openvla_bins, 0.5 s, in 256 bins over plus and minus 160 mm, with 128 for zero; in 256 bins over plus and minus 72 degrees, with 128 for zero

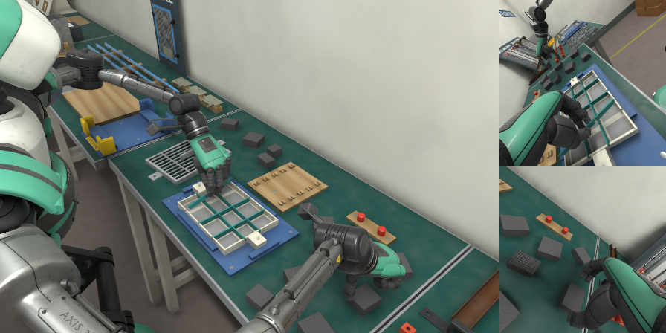R 221 225 743, 3 81 59, 85 -33 41, 63, tips 15 8 124, 24 86 125, 6 85 125, -10 40 67, -22 39 59. L -97 59 988, 5 84 53, -60 -40 69, 0, tips 15 -39 124, 23 -55 125, 6 -51 126, -10 -42 57, -22 -41 53. Base. Camera 670, -2 -82 -58

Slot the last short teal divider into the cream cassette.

128 128 128 128 128 128 166 128 128 128 128 128 128 128 128 128 128 128 128 128 128 128 128 130 129 131 139 131 1 128 128 128 128 128 128 128 128 128 128 128 128 128 128 128 128 128 128
